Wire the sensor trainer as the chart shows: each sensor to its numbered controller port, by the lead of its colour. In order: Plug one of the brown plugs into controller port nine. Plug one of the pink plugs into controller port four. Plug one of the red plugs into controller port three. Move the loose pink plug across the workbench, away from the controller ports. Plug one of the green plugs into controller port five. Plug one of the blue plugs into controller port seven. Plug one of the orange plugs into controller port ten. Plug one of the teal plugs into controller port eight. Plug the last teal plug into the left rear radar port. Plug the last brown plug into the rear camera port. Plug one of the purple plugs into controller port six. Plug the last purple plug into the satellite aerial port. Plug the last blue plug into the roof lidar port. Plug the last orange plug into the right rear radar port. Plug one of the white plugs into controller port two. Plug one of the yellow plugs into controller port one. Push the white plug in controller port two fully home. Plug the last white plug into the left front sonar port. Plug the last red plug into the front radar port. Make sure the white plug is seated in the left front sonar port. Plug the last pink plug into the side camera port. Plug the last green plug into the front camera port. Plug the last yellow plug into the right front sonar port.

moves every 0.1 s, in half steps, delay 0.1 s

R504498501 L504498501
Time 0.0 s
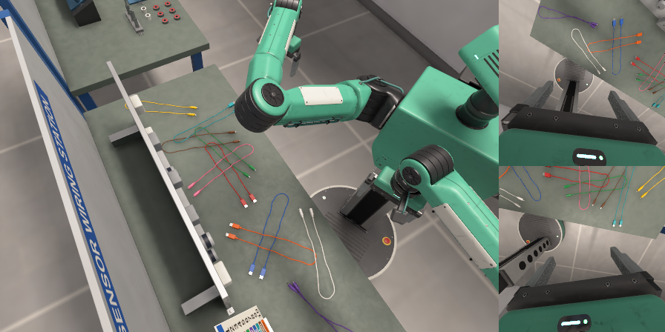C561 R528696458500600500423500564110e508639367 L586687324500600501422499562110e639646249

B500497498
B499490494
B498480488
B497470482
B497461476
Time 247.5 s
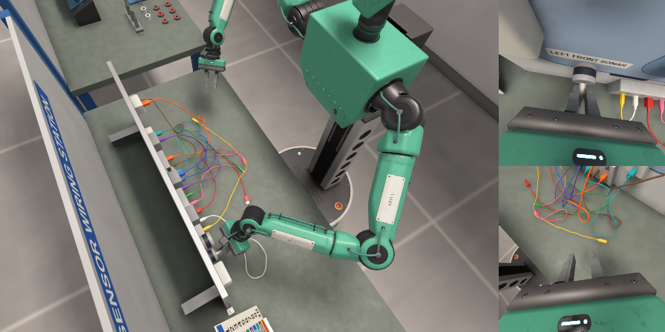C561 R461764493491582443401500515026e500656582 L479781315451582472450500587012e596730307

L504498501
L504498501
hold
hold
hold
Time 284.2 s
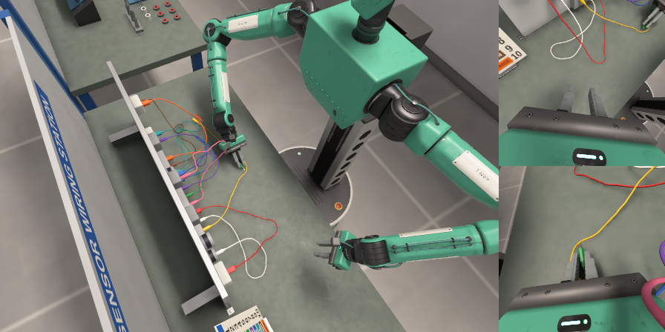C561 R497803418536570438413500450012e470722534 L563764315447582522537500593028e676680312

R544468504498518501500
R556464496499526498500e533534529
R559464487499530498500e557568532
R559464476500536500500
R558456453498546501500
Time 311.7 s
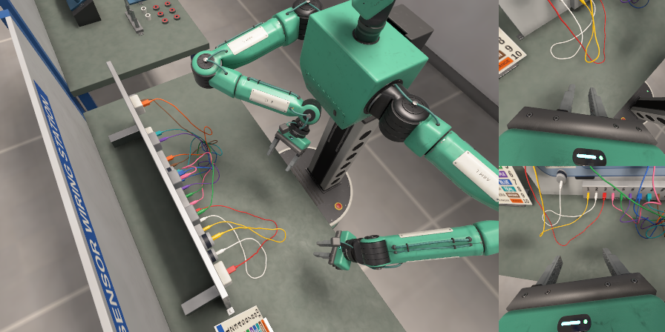C561 R529744389459582459429500571080e467692449 L563764315447582522537500593028e676680312

hold
hold
hold
hold
hold
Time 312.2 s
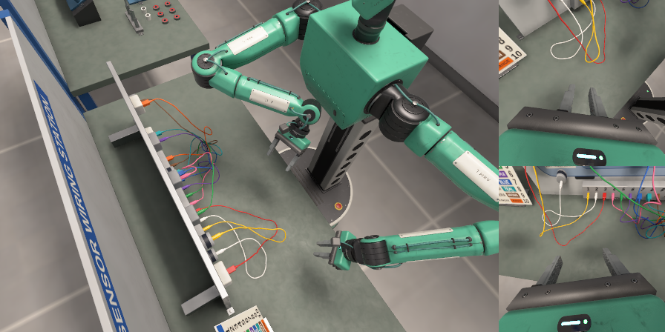C561 R529744389459582459429500571080e467692449 L563764315447582522537500593028e676680312

done
